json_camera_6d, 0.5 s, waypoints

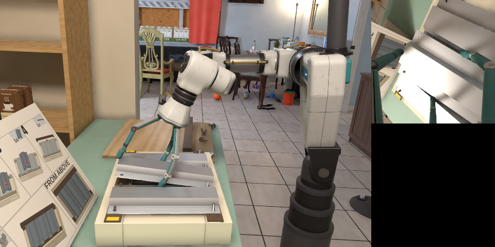R -100 118 841, -44 86 26, 90 41 18, 144, tips 0 -82 200, 64 37 201, -68 38 200. Base. Camera 483, 4 -95 -32
{"arm": {"position": [-0.100, 0.118, 0.841], "rotation": [-0.053, -0.311, 0.949, 0.896, 0.406, 0.182], "gripper": 0.144, "thumb": [0.000, -0.082, 0.200], "index": [0.064, 0.037, 0.201], "middle": [-0.068, 0.038, 0.200]}, "base": [0.000, 0.000, 0.000]}

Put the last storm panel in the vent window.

{"arm": {"position": [-0.100, 0.115, 0.840], "rotation": [-0.054, -0.310, 0.949, 0.897, 0.403, 0.182], "gripper": 0.171, "thumb": [0.000, -0.083, 0.200], "index": [0.087, 0.051, 0.194], "middle": [-0.081, 0.047, 0.197]}, "base": [0.000, 0.000, 0.000]}
